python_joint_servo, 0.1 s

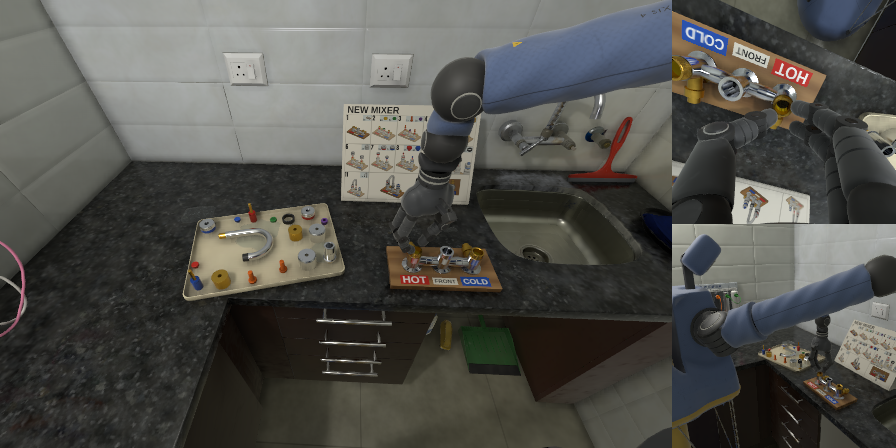R joints 123 47 -125 130 -69 10 70, 588 -254 102, 0 0 -100, -15 99 0, 16, tips 0 -20 176, 15 18 178, -15 18 178. Torso joints 659. Base. Head -6 44. Camera 138 -15 619, 71 -7 -70, -10 -99 0
arm.servo_j([2.143, 0.813, -2.178, 2.270, -1.197, 0.183, 1.220])
arm.gripper.move(0.016)
arm.move_thumb(0.000, -0.020, 0.176)
arm.move_index(0.015, 0.018, 0.178)
arm.move_middle(-0.015, 0.018, 0.178)
torso.move(0.659)
base.move(0.000, 0.000, 0.000)
head.move(-0.102, 0.766)

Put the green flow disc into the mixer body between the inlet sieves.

arm.servo_j([2.162, 0.796, -2.178, 2.262, -1.192, 0.207, 1.194])
arm.move_thumb(0.000, -0.020, 0.177)
arm.move_middle(-0.015, 0.019, 0.178)
head.move(-0.100, 0.766)
